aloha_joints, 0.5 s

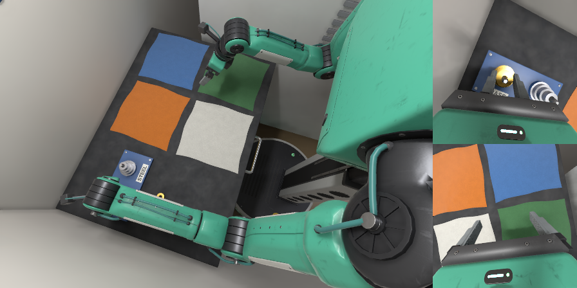R joints -2 10 -21 122 0 -92 23, 476 -165 949, 43 1 -90, 1 -100 -1, 110. L joints 14 13 2 88 7 -80 14, 627 382 879, 37 11 -92, 29 -96 1, 36. Torso joints 828. Base. Camera 276 290 1606, 10 -28 -96, -94 -35 0
[0.243, 0.221, 0.038, 1.532, 0.118, -1.401, 0.250, 0.33, -0.034, 0.180, -0.367, 2.130, -0.007, -1.611, 0.403, 1.00, 0.828, 0.000, 0.000, 0.000]

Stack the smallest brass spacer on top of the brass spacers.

[0.243, 0.220, 0.037, 1.530, 0.117, -1.399, 0.250, 0.44, -0.034, 0.180, -0.367, 2.129, -0.007, -1.611, 0.403, 1.00, 0.827, 0.000, 0.000, 0.000]
